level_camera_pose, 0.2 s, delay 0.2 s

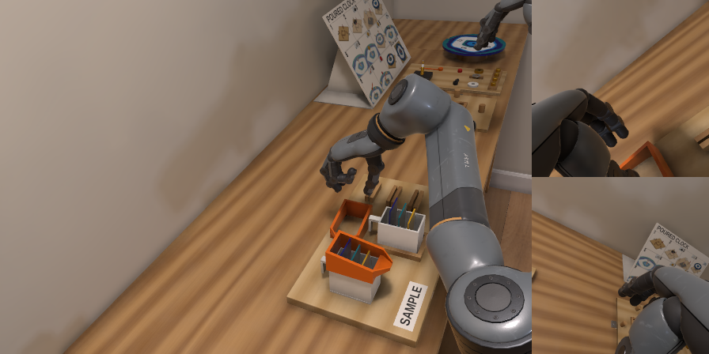R 438 346 884, 0 100 0, -61 0 79, 96, tips 17 -13 122, 29 106 124, 6 107 125, -18 107 121. L 112 521 720, 0 100 1, 87 1 -48, 39, tips 16 -19 123, 26 -74 125, 6 -75 125, -13 -40 66. Camera 1436, -6 56 83, 99 11 0
R610587471500600500439500579096t500500500i500500500m500500500r500500500 L528630430500600501587501452039t500500500i500500500m500500500r500500500

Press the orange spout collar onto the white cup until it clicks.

L528641430500600501588501452073t500517500i502483500m500483500r500500499
